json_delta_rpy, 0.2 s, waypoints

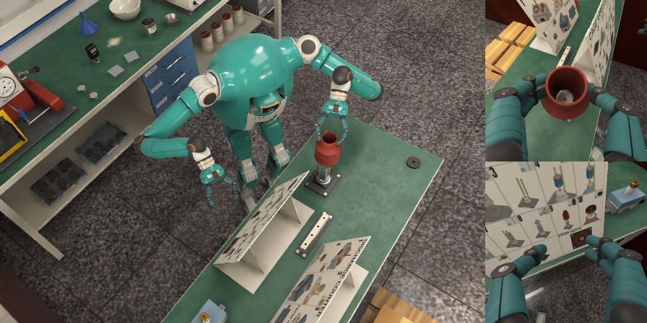R 494 -366 195, 76 7 -65, 10 -100 1, 59, tips 0 -39 145, 12 38 147, -12 37 146. L 497 69 288, 53 -51 -68, -70 -72 -1, 52, tips 0 36 145, 12 -33 146, -12 -34 147. Base. Camera 1240 -557 1531, -54 20 -82, 45 89 -8

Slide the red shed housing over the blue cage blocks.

{"right": {"position": {"x": 0.1, "y": -0.2, "z": -0.1}, "thumb": {"thumb_x": 0.0, "thumb_y": -0.4, "thumb_z": 0.0}, "index": {"index_x": 0.0, "index_y": 0.3, "index_z": 0.0}, "middle": {"middle_x": 0.0, "middle_y": 0.8, "middle_z": 0.0}}, "left": {"position": {"x": 0.0, "y": 0.0, "z": -4.0}, "grip": 0.30, "thumb": {"thumb_x": 0.0, "thumb_y": -17.3, "thumb_z": -3.7}, "index": {"index_x": 0.0, "index_y": 13.6, "index_z": -2.8}, "middle": {"middle_x": 0.0, "middle_y": 13.7, "middle_z": -2.8}}, "base": {"forward": -0.1, "left": 0.3, "turn_left": 0.0}}
